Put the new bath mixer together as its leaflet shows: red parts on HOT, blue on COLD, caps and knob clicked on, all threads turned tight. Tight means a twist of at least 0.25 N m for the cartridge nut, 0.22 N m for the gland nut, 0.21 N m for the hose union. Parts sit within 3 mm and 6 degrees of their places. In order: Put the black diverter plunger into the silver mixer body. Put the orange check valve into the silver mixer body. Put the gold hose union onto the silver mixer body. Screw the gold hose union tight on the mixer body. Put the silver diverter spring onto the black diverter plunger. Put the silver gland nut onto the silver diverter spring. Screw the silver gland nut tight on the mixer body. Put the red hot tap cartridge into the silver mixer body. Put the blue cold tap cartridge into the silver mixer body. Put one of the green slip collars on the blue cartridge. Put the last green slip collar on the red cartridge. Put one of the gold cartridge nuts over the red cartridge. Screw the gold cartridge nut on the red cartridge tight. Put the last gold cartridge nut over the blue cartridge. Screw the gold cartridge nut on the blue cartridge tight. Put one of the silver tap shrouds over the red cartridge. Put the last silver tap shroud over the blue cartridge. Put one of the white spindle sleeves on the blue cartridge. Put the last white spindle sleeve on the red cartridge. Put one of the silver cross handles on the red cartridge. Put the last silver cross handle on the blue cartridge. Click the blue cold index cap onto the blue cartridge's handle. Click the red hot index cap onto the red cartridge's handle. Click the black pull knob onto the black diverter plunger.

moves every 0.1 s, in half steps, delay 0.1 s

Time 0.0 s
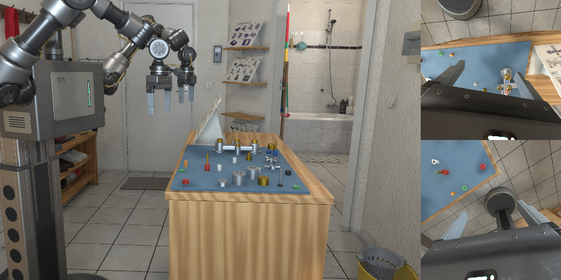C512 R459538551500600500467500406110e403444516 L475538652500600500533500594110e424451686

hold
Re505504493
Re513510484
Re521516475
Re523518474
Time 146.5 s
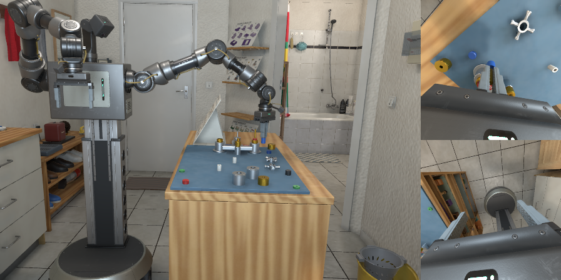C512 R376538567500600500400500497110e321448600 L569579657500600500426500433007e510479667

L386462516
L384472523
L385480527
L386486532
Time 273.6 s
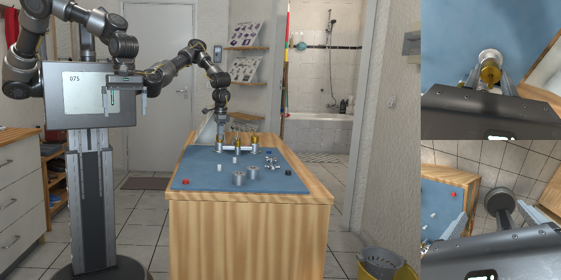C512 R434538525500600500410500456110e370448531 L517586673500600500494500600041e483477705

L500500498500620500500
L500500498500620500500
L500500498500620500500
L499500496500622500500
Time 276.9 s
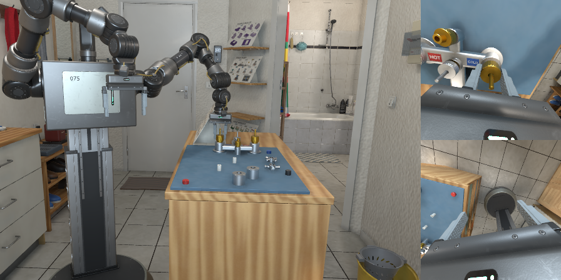C512 R435538525500600500410500456110e370448531 L518587673500600500401500512040e486470699

L496498497500522500500
L496498497500516500500
hold
hold
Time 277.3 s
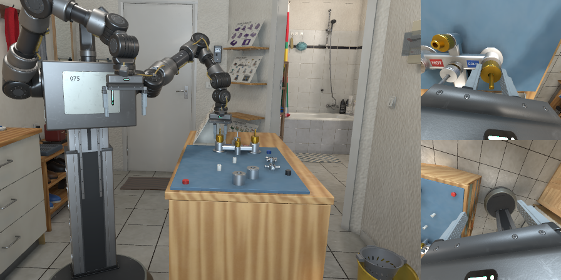C512 R435538525500600500410500456110e370448531 L518587673500600501402500522040e486469698

L498498500500500500500
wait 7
L498500500500500500511
hold
hold
hold
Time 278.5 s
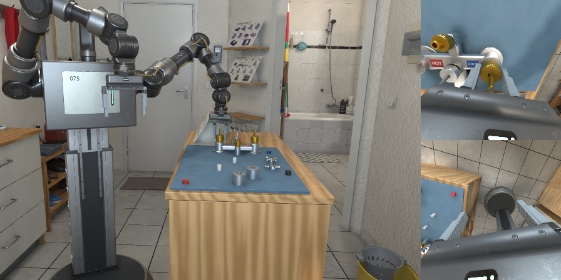C512 R435538524500600500410500456110e370448531 L517587673500600501402500522050e486470698

hold
L500498498500474500500
L498498498500430500500
L498498498500394500500
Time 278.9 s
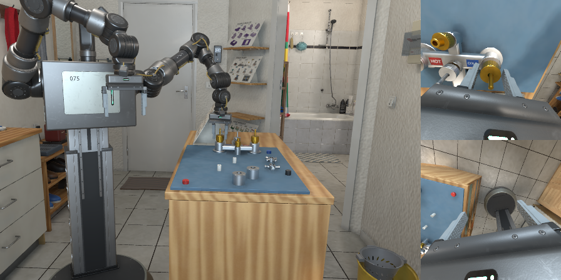C512 R435538524500600500410500456110e370448531 L517587672500600501401500513050e486470698

L498500500500380500500
L500500500500378500500
L500500500500378500500e495510509
L500500500500378500500
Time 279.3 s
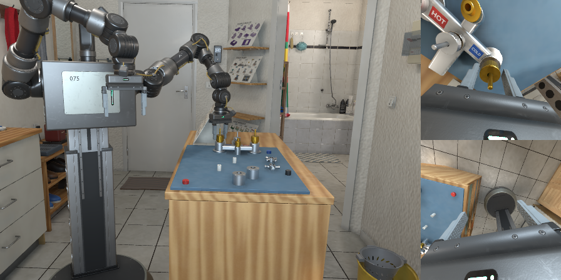C512 R434538524500600500410500456110e370448531 L517587672499600500420500440050e486470699

L500500500500378500500
L498498500500404500500
L498498500500448500500
hold
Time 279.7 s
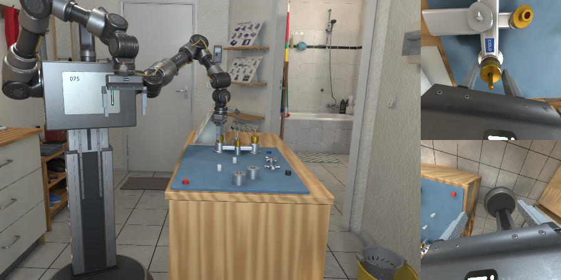C512 R434538525500600500410500456110e370448531 L517587672499600500473499404050e485472700

L500500500
hold
L500496500
L500482500
L500466498502500500520
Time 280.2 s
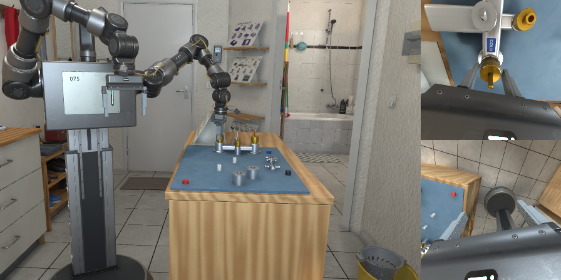C512 R435538524500600500410500456110e370448531 L517586672499600500479499402050e485471700

L507446491
L523438477
L549450450
L572474425
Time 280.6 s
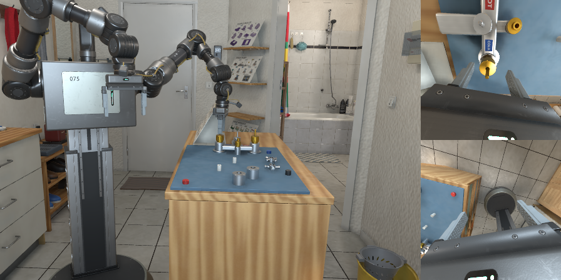C512 R434538525500600500410500456110e370448531 L520576670500600501480500402070e483466698

L585494406
L584504398
L576508395
L567510392
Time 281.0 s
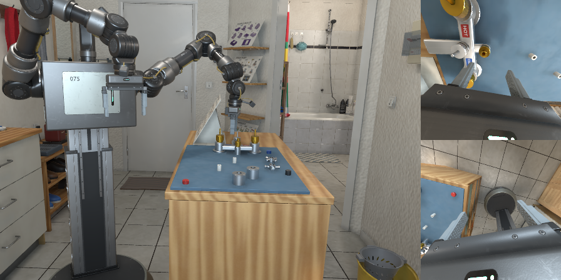C512 R435538524500600500410500456110e370448531 L535575652499600501479500402070e496468688

L559510389e578554440
L554510382
L548510379
L542510378
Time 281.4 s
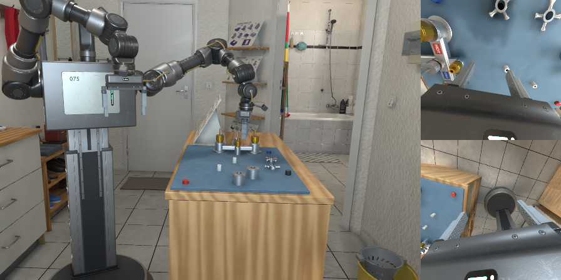C512 R434538524500600500410500456110e370448531 L546577631499600501479500402070e511477676

L530510381
L521508384498500498500
L513508383
L508506376
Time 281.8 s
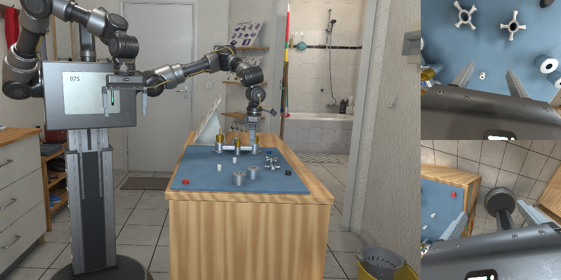C512 R435538524500600500410500456110e370448531 L551579612499600501480501402070e522485660

L501508369
L493508366
L486510373
L483510385
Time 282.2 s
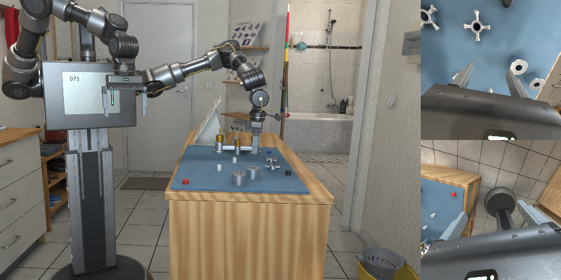C512 R435538524500600500410500456110e370448531 L552581585499600501480501402070e525482636

L483516411
L486522436
L493524465
L496520483
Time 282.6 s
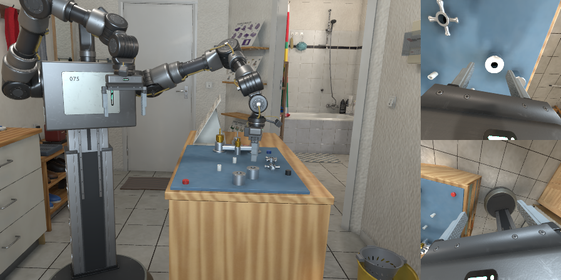C512 R434538524500600500410500456110e370448531 L549585570499600501480500402070e524482619

hold
L498504500
hold
L500500500
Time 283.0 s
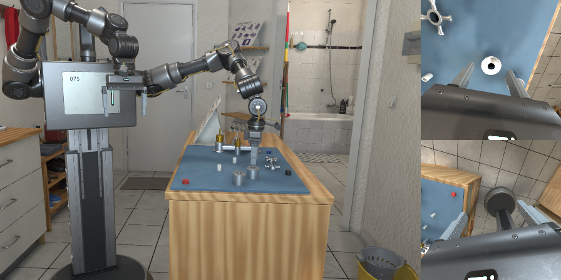C512 R435538524500600500410500456110e370448531 L549587569500600500479500402070e524484617

hold
hold
hold
L498510500
L496520499
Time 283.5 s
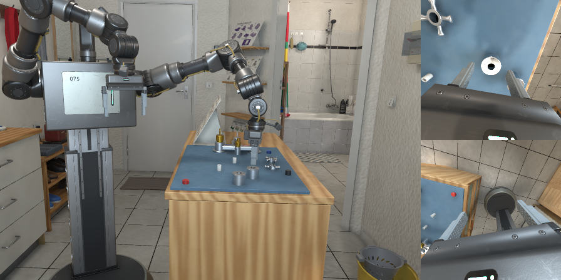C512 R435538524500600500410500456110e370448531 L549587568500600500479500402070e524484617

L496536499
L496544499
L498544500
L498534500
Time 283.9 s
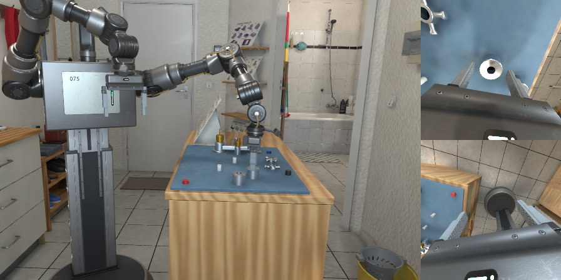C512 R434538524500600500410500456110e370448531 L548594568500600500480500402070e525487615

L500520498
L498512500
hold
hold
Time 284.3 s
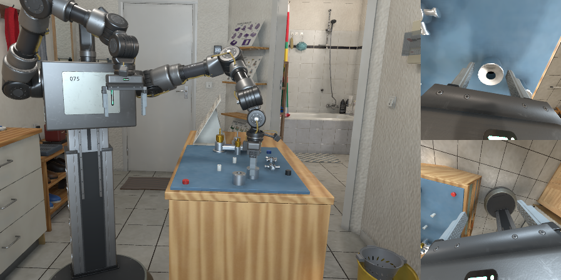C512 R434538524500600500410500456110e370448531 L548598568500600500479500402070e526490614

L500500500
L500500500500500500460
L500500500500500500460
L500500500500500500460
L500500500500500500460
L500500500500500500460
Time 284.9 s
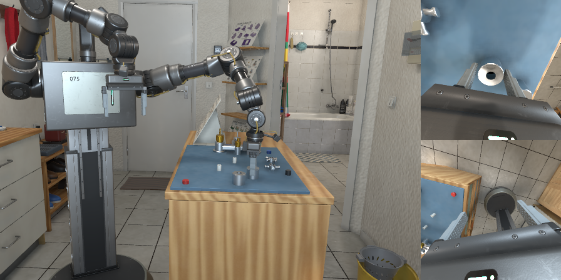C512 R434538524500600500410500456110e370448531 L548598568500600500479500402051e526490614

L500498500500500500490
L500498500500500500490
L500500500500500500490
L498500500
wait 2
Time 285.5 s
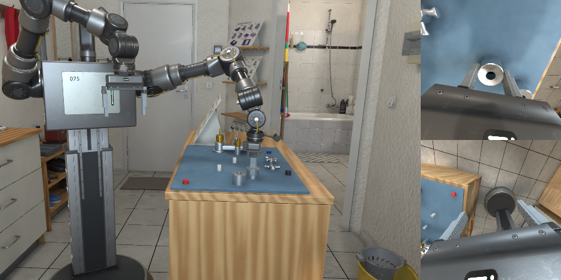C512 R435538524500600500410500456110e370448531 L548598568500600500480500402049e526490614

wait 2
L500484502
L501470508
L503454525
L506448547
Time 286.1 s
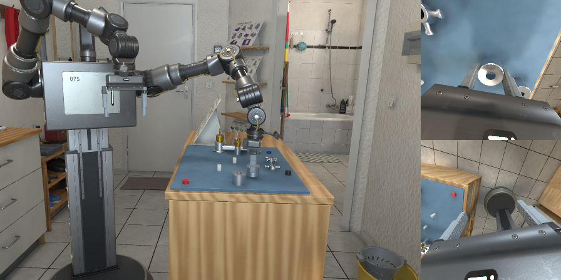C512 R435538524500600500410500456110e370448531 L548595569500600500479500402049e526489615

L510448576
L515456601
L515464617
L517464619
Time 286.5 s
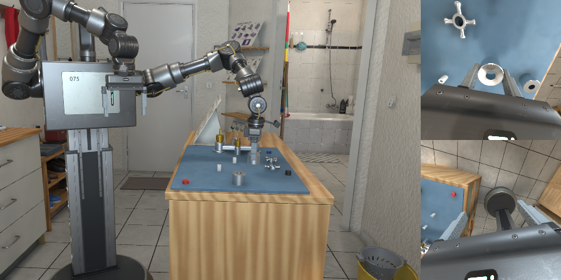C512 R434538524500600500410500456110e370448531 L550586584500600500480499402049e526484629

L515464619
L515462617
L515464617
L515464617e472498593
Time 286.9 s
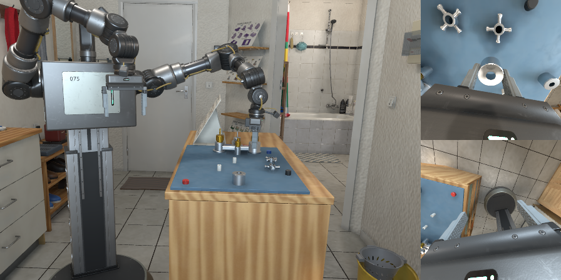C512 R435538524500600500410500456110e370448531 L553579606500600499479499402049e524484652

L515466619e464476578
L514464621e457460567
L517462619
L515460617
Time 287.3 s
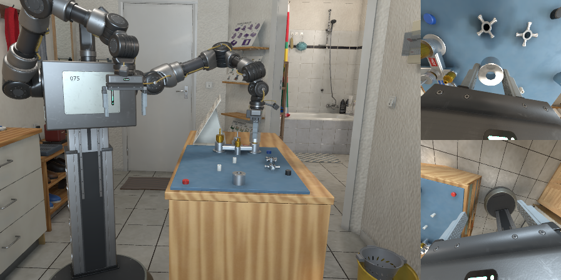C512 R435538524500600500410500456110e370448531 L556573628499600499479499402049e517481668

L517460619
L517462619
L517464617
L515464615
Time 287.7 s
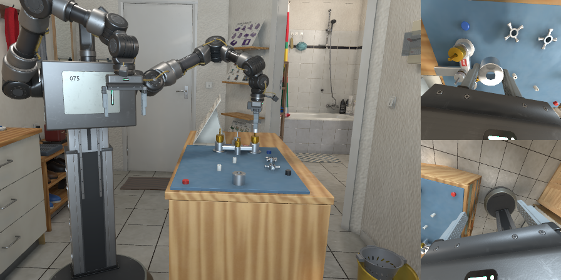C512 R435538524500600500410500456110e370448531 L560566650499600500479499402049e509474677

L513470603
L511480588
L508500562
L505516537
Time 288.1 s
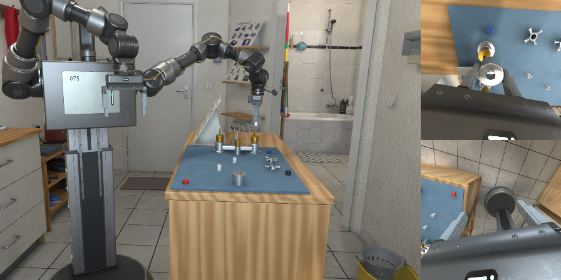C512 R434538525500600500410500456110e370448531 L562561669500600500480500402049e504470681

L502522516
L499516504
L500506500
hold
